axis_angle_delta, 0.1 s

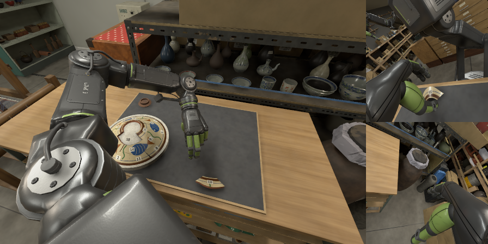R 333 -353 363, 0 0 -100, 100 0 0, 96, tips 15 -12 123, 21 106 124, 4 106 125, -13 107 122, -28 104 102. L 314 262 137, -23 -29 -93, 48 80 -37, 54, tips 15 -12 125, 24 -81 126, 6 -81 126, -10 -40 66, -21 -39 59. Base. Head 46 46. Camera 78 58 593, 49 50 -72, 71 -70 0

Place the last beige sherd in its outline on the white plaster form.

right position: 0.0 0.0 0.0; rotation: 0.92 0.39 0.07 0.1
left position: 1.7 -5.2 -1.5; rotation: 0.00 -0.07 -1.00 10.0; thumb: 0.1 0.1 0.0; index: 0.0 -0.1 0.0; ring: 0.0 0.0 0.0; little: 0.0 0.0 0.0
base: 0.0 0.0 0.0
head: -0.1 0.0
